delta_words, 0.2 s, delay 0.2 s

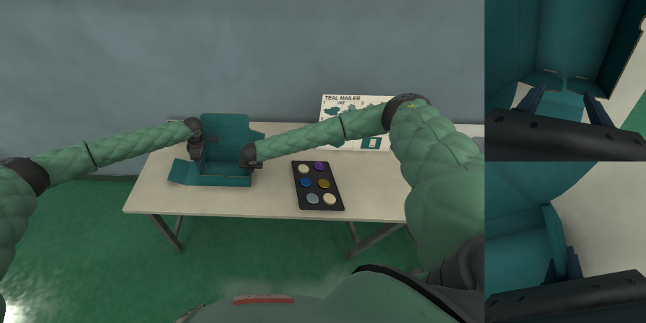R 42 748 618, 2 93 38, 100 0 -4, 9. L -200 685 608, 0 100 1, -4 1 -100, 69. Base. Head -12 48. Camera 1554, 0 75 66, 100 0 0

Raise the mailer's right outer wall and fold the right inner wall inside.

R right 3 down 22 tipaway 0 close 2 L down 10 near 2 tipnear 1 open 1 B500500500
